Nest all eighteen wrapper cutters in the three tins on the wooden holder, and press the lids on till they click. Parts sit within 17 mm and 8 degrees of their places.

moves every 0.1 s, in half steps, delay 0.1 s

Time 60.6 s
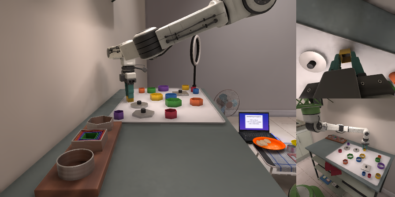C514 R473565520500600500460500592031e500498443

R502496499
R502474499500500500494e493482495
R502448499e488468495
R498428489500502500500
R496422471500506500500
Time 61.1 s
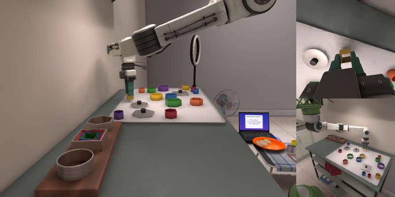C514 R473558520500600500460500592030e498492441

R491436439500508500500
R490460410500508500500e500482415
R487482391499508498500e509490401
R487494389499510498500e516498403
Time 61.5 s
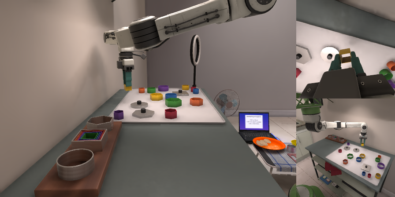C514 R471547505499600500466499594030e498488424

R487500389499510498500e523502402
R487500389500510500500e529502405
R486498387500510500500e533498410
R486500387500510500500e535496416
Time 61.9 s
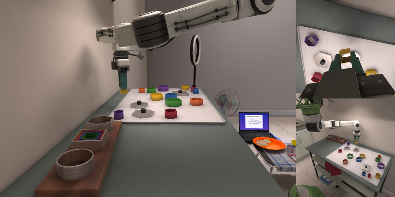C514 R468546481500600500473499596030e504489404

R487500389499508498500e538492419
R487500389499508498500
R487498389500510500500
R486498387500510500500
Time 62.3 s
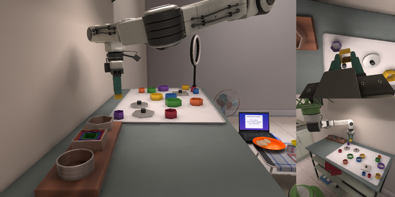C514 R465547457500600500479500598030e513488387

R486498387500510500500e547486435
R486500387498510501500
R487500389498508501500
R487500389500508500500
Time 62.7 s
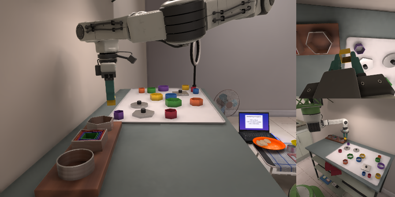C514 R462547433499600500487500599030e523486374

R486498387499510498500e541488459
R487498389499510498500e539486463
R487498389500510500500e538488467
R486500390498508501500e530488474
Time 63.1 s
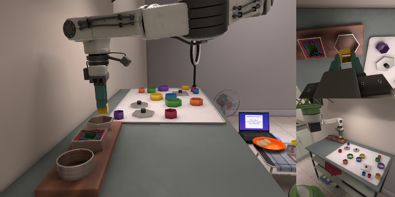C514 R459546409500600500494500600030e531484366

R487504400498508501500
R490508416500508500500
R494514439500506500500
R497520463
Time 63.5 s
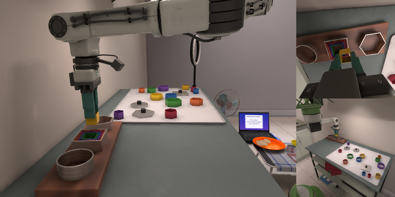C514 R457548389500600500500500600030e535484363

R500514484
hold
hold
R500500500
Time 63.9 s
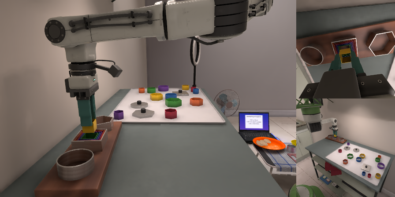C514 R457550386500600500500500600030e536485363

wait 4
R500508500500502500500
R499516498500504500500
R499520498
R500520500
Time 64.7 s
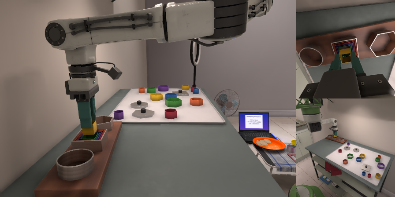C514 R456553386500600500502500600030e536486364

R500522500
R500520500
R500516500
R500512500e498500501
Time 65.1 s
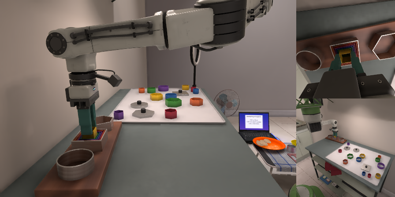C514 R456557386500600500502500600030e536489364

hold
hold
hold
hold
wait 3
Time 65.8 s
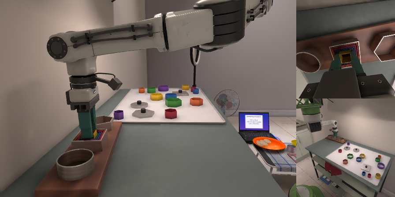C514 R456558386500600500502500600030e535488364

R500498500500500500540
R500498500500500500540
R500498500500500500540
R501500502500500500540
R501500502500500500539
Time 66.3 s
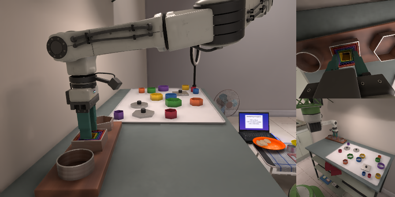C514 R456558386500600500502500600053e535488364

hold
hold
hold
hold
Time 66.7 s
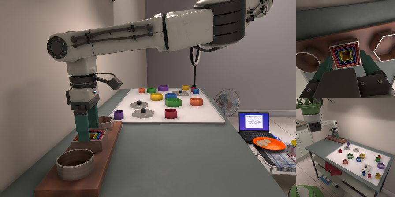C514 R456558386500600500502500600083e535488364

hold
R501486502
R502464509
R509454529
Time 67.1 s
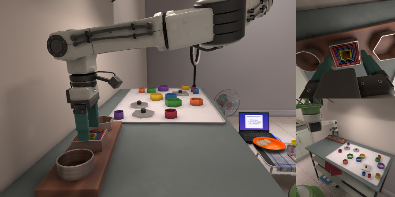C514 R457555386500600500502500600083e535487364

R519462558
R529478584e497492500
R533490598e491498505
R536498604e486508512
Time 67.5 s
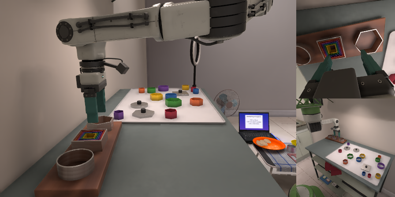C514 R462549402500600500502500600083e535485364

R536500607e479512518
R534500606e473510524
R534500606e468510528
R536500607e465512533
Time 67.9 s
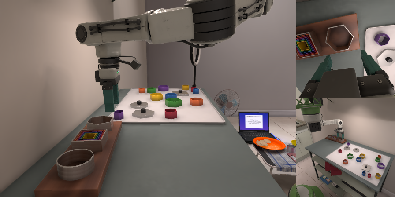C514 R469549425500600500502500600083e530487368

R536500607e462514539
R534500606e459514544
R534500606e456512550
R536500607e456512552
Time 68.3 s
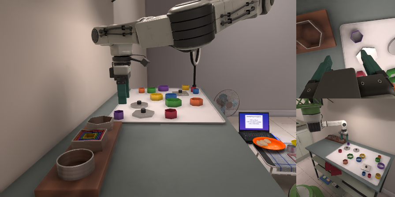C514 R477550448500600500502500600083e521490378

R537500606e454512562
R534500606
R534500606
R534500606
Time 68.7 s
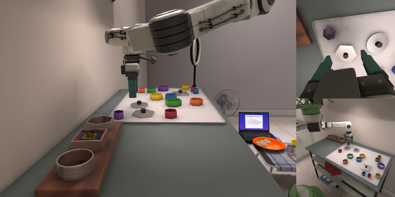C514 R484550470500600500502500600083e511493392

R534500606e459508584
R534500606e460502588
R536500604e466504591
R537500606e473506596
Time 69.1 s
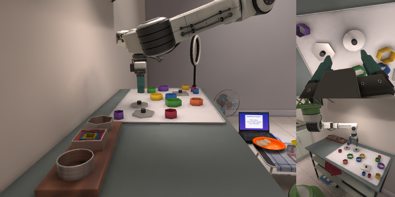C514 R492550493500600500502500600083e503494411

R536500607e477502601
R534500606
R534500606
R534500606
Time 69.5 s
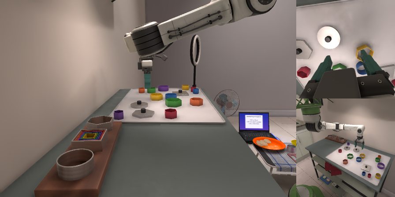C514 R499550516500600500502500600083e499495433

R534500606e500496606
R534498606e505490605
R536498604e512490604
R536500604e520492605
